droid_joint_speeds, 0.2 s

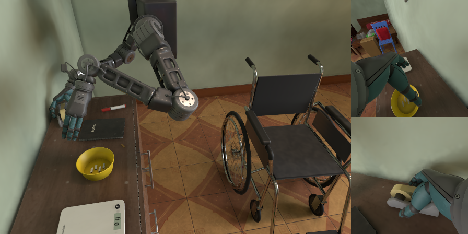R joints 26 5 -50 81 35 -39 45, 511 169 836, -17 69 -70, 97 24 0, 82, tips 15 -1 124, 21 95 125, 4 96 125, -12 96 122. L joints -38 48 50 141 31 -101 102, 342 537 1048, 41 -5 -91, 0 -100 5, 96, tips 15 12 123, 21 -106 124, 4 -106 125, -13 -107 122. Torso joints 375. Base. Camera 32 1250 1609, -8 -78 -62, -99 10 -1

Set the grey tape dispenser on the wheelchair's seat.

[0.00, 0.00, 0.00, 0.00, 0.00, 0.00, 0.00, 0.26, 0.000, 0.032, 0.002, 0.000, -0.026, 0.000, 0.000, -0.025, 0.000, 0.000, -0.024, 0.000, 0.00, 0.00, 0.00, 0.00, 0.00, 0.00, 0.00, 0.00, 0.000, 0.000, 0.000, 0.000, 0.000, 0.000, 0.000, 0.000, 0.000, 0.000, 0.000, 0.000, 0.000, 0.000, 0.000, 0.00]
